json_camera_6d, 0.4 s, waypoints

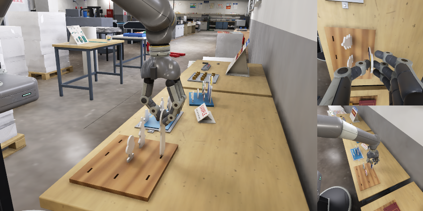R 11 26 779, 4 95 31, 95 6 -32, 1, tips 0 -10 174, 30 21 178, 0 14 175, -30 21 178. Camera 439, 2 -94 -33
{"arm": {"position": [0.011, 0.026, 0.779], "rotation": [0.320, -0.303, 0.897, 0.946, 0.062, -0.317], "gripper": 0.001, "thumb": [0.000, -0.010, 0.174], "index": [0.030, 0.021, 0.178], "middle": [0.000, 0.014, 0.175], "ring": [-0.030, 0.021, 0.178]}}

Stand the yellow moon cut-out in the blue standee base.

{"arm": {"position": [0.011, 0.021, 0.778], "rotation": [0.320, -0.303, 0.898, 0.946, 0.063, -0.316], "gripper": 0.000, "thumb": [0.000, -0.005, 0.173], "index": [0.030, 0.021, 0.177], "middle": [0.000, 0.007, 0.172], "ring": [-0.030, 0.021, 0.177]}}
